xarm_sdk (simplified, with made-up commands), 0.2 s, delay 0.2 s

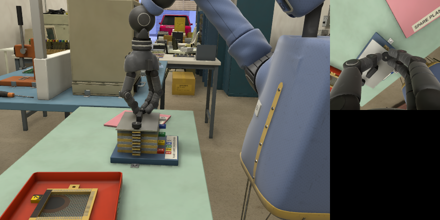R 522 -53 121, 0 0 -100, -82 -57 0, 14, tips 0 -19 176, 15 18 177, -15 17 177. Base. Camera 455 829 379, -1 -96 -29, -100 0 3
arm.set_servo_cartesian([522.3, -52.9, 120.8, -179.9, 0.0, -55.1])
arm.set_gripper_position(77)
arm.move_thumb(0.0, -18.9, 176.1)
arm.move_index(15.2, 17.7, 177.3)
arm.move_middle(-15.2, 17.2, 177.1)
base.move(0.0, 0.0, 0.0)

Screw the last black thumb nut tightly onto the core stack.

arm.set_servo_cartesian([523.0, -56.1, 120.6, -179.7, 0.1, -101.2])
arm.set_gripper_position(0)
arm.move_thumb(0.0, -13.8, 174.1)
arm.move_index(15.2, 15.2, 176.3)
arm.move_middle(-15.2, 13.9, 176.3)
base.move(0.0, 0.1, 0.0)
